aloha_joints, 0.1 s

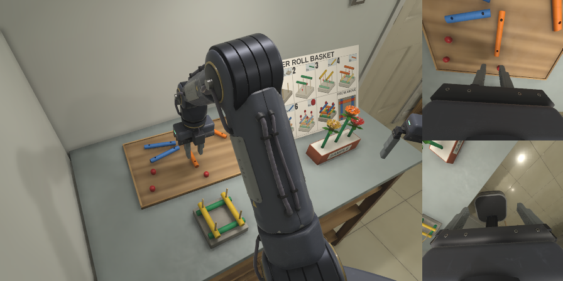R joints -39 30 -16 94 -11 66 30, 442 -58 1049, 0 0 -100, 0 -100 0, 110. L joints 23 28 -21 91 -7 50 5, 397 506 922, -1 0 -100, 66 -75 0, 29. Torso joints 539. Base. Camera -128 320 1557, 67 17 -72, 28 -96 4
[0.407, 0.491, -0.364, 1.585, -0.127, 0.869, 0.082, 0.27, -0.677, 0.529, -0.274, 1.635, -0.198, 1.150, 0.523, 1.00, 0.539, 0.000, 0.000, 0.000]

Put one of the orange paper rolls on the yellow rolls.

[0.449, 0.628, -0.337, 1.409, -0.090, 0.900, 0.059, 0.27, -0.677, 0.528, -0.274, 1.636, -0.198, 1.150, 0.523, 1.00, 0.539, 0.000, 0.000, 0.000]
